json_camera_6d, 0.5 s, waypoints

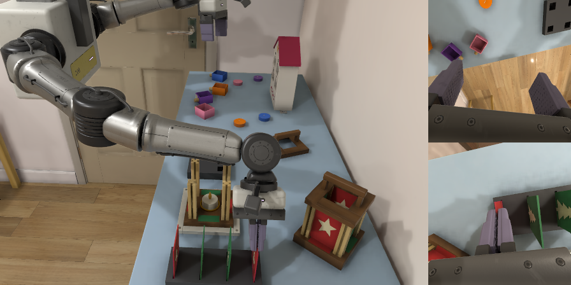R 81 189 631, -3 100 5, -100 -3 3, 2. L 2 -342 1048, 4 90 43, -40 41 -82, 94. Base. Camera 617, 1 -83 -55
{"right": {"position": [0.081, 0.189, 0.631], "rotation": [-0.034, 0.051, -0.998, -0.999, -0.034, 0.033], "gripper": 0.002}, "left": {"position": [0.002, -0.342, 1.048], "rotation": [0.915, 0.142, -0.379, -0.402, 0.412, -0.817], "gripper": 0.094}, "base": [0.000, 0.000, 0.000]}

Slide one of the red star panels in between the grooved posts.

{"right": {"position": [0.077, 0.091, 0.591], "rotation": [-0.035, 0.051, -0.998, -0.999, -0.034, 0.033], "gripper": 0.000}, "left": {"position": [0.002, -0.342, 1.048], "rotation": [0.915, 0.142, -0.378, -0.402, 0.413, -0.817], "gripper": 0.094}, "base": [0.000, 0.000, 0.000]}
